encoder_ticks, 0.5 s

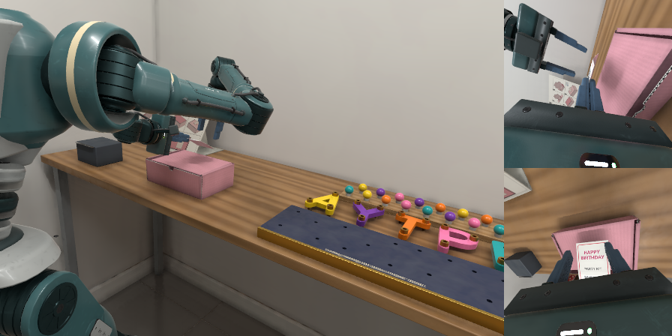R joints 70 45 -55 82 81 -96 57, 551 -258 171, 10 23 -97, -40 -88 -25, 60. L joints 75 -9 -104 95 -2 -80 8, 460 -207 164, 88 -39 -27, -25 10 -96, 0. Torso joints 402. Base. Camera -492 -550 408, 94 13 -31, 16 -99 7
2842,2555,1421,2985,2966,961,2695,60,2903,1949,870,3126,2030,1135,2136,0,402,0,0,2048

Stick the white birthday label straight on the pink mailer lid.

2843,2555,1422,2985,2966,960,2695,60,2834,1924,812,3040,1962,1177,2184,0,401,0,0,2048
